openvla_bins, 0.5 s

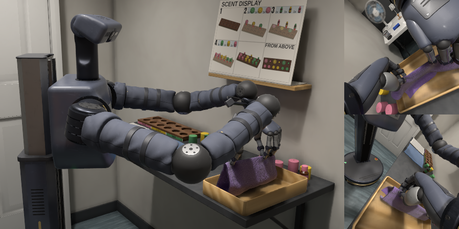R 187 150 1183, -1 97 24, -60 -20 78, 0, tips 16 48 120, 18 62 126, 4 60 125, -12 55 122, -28 56 109. L 305 131 1269, -1 97 24, -60 -20 78, 0, tips 16 -44 122, 22 -58 126, 3 -55 125, -12 -50 122, -28 -51 109. Base. Camera 1342, 1 -97 -24

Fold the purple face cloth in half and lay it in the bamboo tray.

136 148 121 128 128 128 0 128 128 128 128 128 128 128 128 128 128 128 128 128 128 128 136 147 121 128 128 128 0 128 128 128 128 128 128 128 128 128 128 128 128 128 128 128 128 128 128
